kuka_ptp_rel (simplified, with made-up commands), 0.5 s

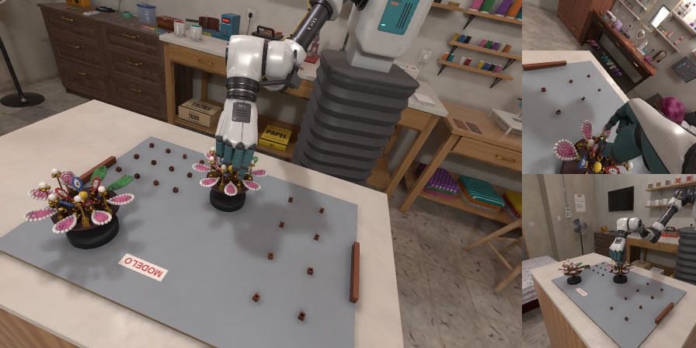R joints 29 25 86 29 -79 -8, 567 -379 142, -1 0 -100, 99 12 -1, 10, tips 15 29 124, 15 64 126, 7 44 73, -10 41 65, -22 40 58. Torso joints 459. Base. Camera 1015 -361 475, -80 5 -60, -7 98 16

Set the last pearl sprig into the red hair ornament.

PTP_REL {A1 0.51, A2 0.77, A3 1.45, A4 0.63, A5 -1.79, A6 0.72}
GRIP(9.8)
SET_middle({middle_x -0.1, middle_y -1.0, middle_z 1.2})
SET_ring({ring_x 0.0, ring_y -0.1, ring_z 1.3})
SET_little({little_x -0.1, little_y -1.0, little_z 1.1})
